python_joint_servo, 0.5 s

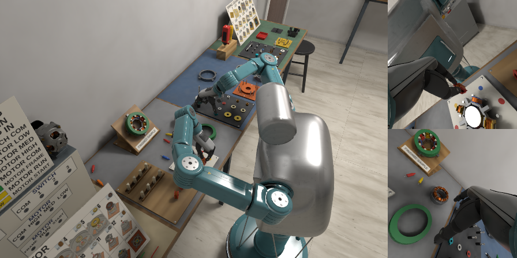R joints 132 74 -99 137 71 -88 77, 468 -299 123, 0 0 -100, 97 -26 0, 72, tips 16 -12 123, 15 106 124, 6 43 74. L joints 116 1 -94 79 135 -105 -112, 399 -7 95, 0 1 -100, 97 -24 0, 3, tips 15 -33 124, 16 -57 126, 7 -44 63. Torso joints 167. Base. Camera 245 750 1062, 18 -68 -71, -97 -26 0
right.servo_j([2.309, 1.283, -1.733, 2.389, 1.244, -1.535, 1.349])
right.gripper.move(0.072)
right.move_thumb(0.016, -0.012, 0.123)
right.move_index(0.015, 0.106, 0.124)
right.move_middle(0.006, 0.043, 0.074)
left.servo_j([2.030, 0.020, -1.639, 1.385, 2.364, -1.825, -1.955])
left.gripper.move(0.003)
left.move_thumb(0.015, -0.033, 0.124)
left.move_index(0.016, -0.057, 0.126)
left.move_middle(0.007, -0.044, 0.063)
torso.move(0.167)
base.move(0.000, 0.000, 0.000)

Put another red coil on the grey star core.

right.servo_j([2.310, 1.285, -1.732, 2.390, 1.245, -1.535, 1.349])
right.move_index(0.015, 0.107, 0.123)
left.servo_j([1.968, -0.026, -1.684, 1.373, 2.304, -1.761, -1.985])
left.gripper.move(0.000)
left.move_thumb(0.016, -0.045, 0.120)
left.move_index(0.018, -0.045, 0.122)
